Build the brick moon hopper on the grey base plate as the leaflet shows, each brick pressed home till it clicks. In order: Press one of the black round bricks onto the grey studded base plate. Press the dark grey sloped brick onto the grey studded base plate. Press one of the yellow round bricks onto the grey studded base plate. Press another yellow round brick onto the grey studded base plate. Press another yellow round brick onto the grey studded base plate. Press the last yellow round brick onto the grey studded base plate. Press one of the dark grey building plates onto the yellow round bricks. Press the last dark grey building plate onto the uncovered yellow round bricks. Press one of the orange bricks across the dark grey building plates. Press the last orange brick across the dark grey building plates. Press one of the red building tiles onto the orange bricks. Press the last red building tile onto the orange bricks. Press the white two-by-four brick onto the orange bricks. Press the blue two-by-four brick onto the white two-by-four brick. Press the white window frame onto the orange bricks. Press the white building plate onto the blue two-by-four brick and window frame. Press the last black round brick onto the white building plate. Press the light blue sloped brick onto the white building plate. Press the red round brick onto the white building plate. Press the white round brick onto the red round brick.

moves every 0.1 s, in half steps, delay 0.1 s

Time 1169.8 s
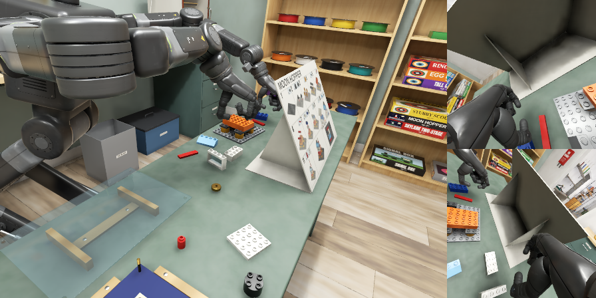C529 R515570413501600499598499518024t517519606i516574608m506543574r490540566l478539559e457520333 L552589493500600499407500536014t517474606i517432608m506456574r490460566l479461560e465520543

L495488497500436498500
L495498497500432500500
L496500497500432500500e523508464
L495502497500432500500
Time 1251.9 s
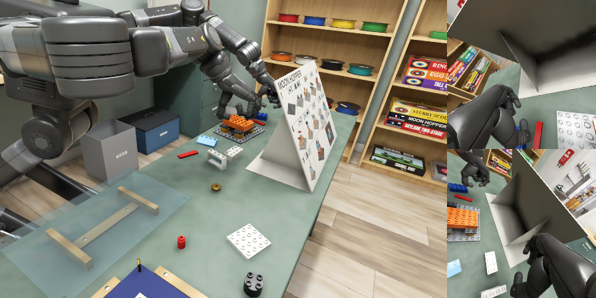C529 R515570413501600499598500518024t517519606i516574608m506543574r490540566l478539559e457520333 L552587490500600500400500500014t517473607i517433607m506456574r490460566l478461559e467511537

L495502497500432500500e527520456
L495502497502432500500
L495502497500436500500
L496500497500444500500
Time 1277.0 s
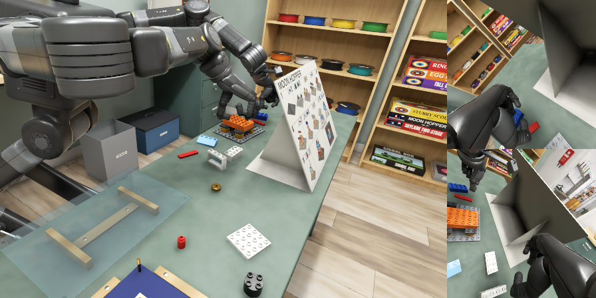C529 R515570413501600499598500518024t517519606i516574608m506543574r490540566l478539559e458520333 L551587490500600500424500435014t517473607i517432607m506456574r490460566l478461559e473513524

L496516499500488500500
L496520497
L498516498
L498510500
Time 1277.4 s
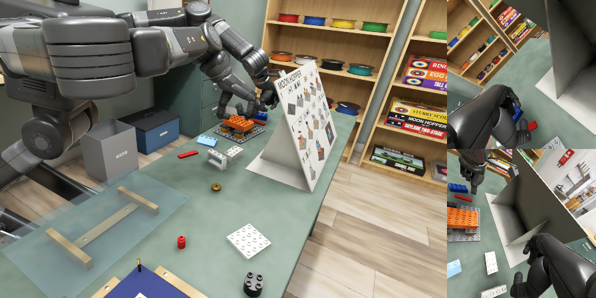C529 R515570413501600499598499518024t517519606i516574608m506543574r490540566l478539559e458520333 L551590490500600500430500429014t517473607i517432607m506456574r490460566l478461559e475514521

L496506499
hold
hold
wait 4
L496492497t500495500i500505500
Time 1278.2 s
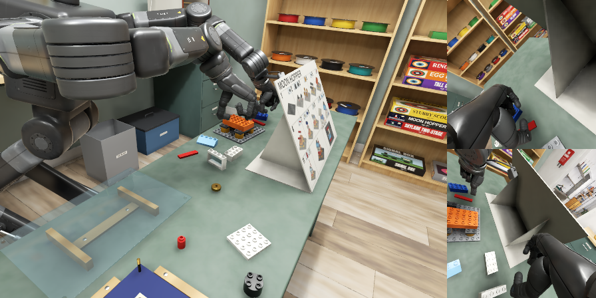C529 R515570413501600499598500518024t517519606i516574608m506543574r490540566l478539559e458520333 L551591490500600500429500429014t517473607i517432607m506456574r490460566l478461559e475515520

L496482497500502500500
L496464499500510500500
L494452501500520500500i501505500e488478522
L489456502500536500500t500499500
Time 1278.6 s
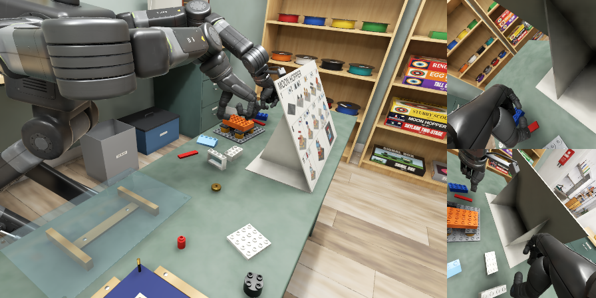C529 R515570413501600499598500518024t517519606i516574608m506543574r490540566l478539559e458520333 L551586490500600500426500432007t517469607i518437608m506456574r490460566l478461559e474513522

L485470503500550500500t500499500i501505500
L485486505500560500500t500497500i500505500
L485494505500566500500t500497500i500505500e472504560
L485500505500568500500t500496500i500505500
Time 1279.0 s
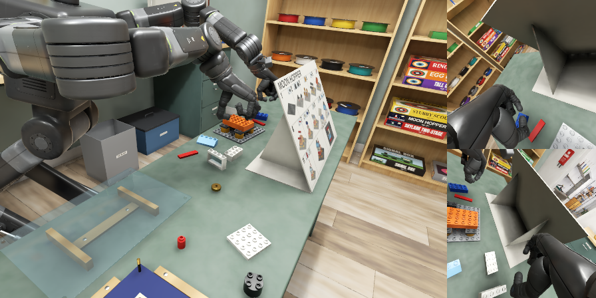C529 R515570413501600499598500518024t517519606i516574608m506543574r490540566l478539559e458520333 L549581492500600500407500462002t517466607i518443608m506456574r490460566l478461559e469509532

L483500503500568500500i501505500
L483500505500568500500t500497500
L483502505500568500500t500497500
L485502505498566500500t500497500i500501500
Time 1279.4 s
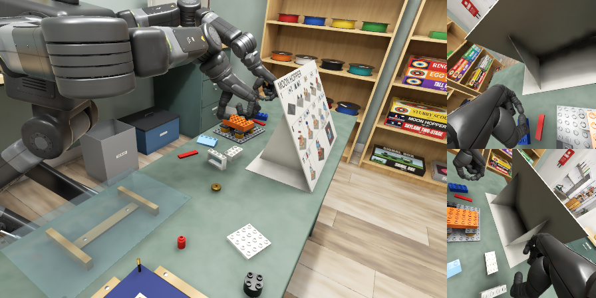C529 R515570413501600499598500518024t517519606i516574608m506543574r490540566l478539559e457520333 L546581493500600501400500509000t518463607i519448608m506457574r490460566l478461559e463510543

L485502503498560500500t500496500e489530524
L487512504500548500500t500500499
L490528500500534498500t500497498i500504498m500500499r500500499l501500499
L492548498500518500500m500500497r500500497l501500498
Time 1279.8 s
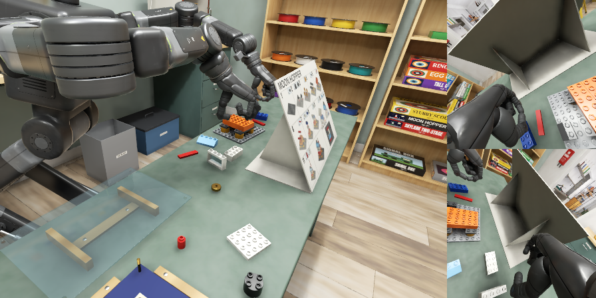C529 R515570413501600499598500518024t517519606i516574608m506543574r490540566l478539559e457520333 L544582494500600500411500545000t517461607i519448608m506457574r490460566l478461559e459514549

L494558499t501496498i501504498l501500497
L495550497t501498499i501502499m500500497r500500497
L495532497m500500497r500499498l500500498
L495514497i500502499m500500497r500499498l500499498
